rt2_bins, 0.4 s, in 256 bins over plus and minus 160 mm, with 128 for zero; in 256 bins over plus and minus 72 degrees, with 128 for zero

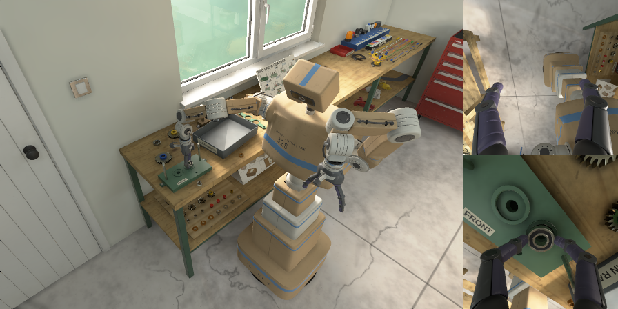R 380 -467 52, -1 0 -100, -72 -69 0, 41, tips 0 -29 146, 0 29 146. L 329 282 366, 0 0 -100, 0 -100 0, 126, tips 0 75 146, 0 -74 147. Base. Camera 1025 539 1151, -52 -54 -66, -72 69 0

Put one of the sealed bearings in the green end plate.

0 128 128 125 128 128 128 203 128 128 128 128 126 127 128 128 128 128 128 128 0 128 128 128 128 128 128 128 128 128
